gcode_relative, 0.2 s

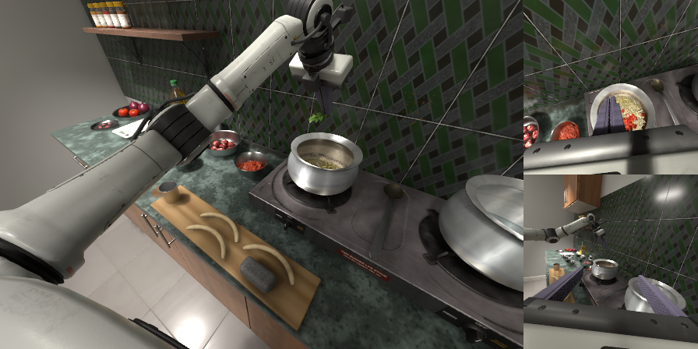R 307 -341 365, 74 67 -7, 67 -74 0, 128. L 710 69 346, 57 -21 -80, -35 -94 0, 1. Base. Head 23 40. Camera 148 33 547, 70 30 -64, 39 -92 0

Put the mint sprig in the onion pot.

T2 G91 G1 X14.9 Y-25.8 Z-19.6 A0.0 B0.0 C-0.9 S0.3
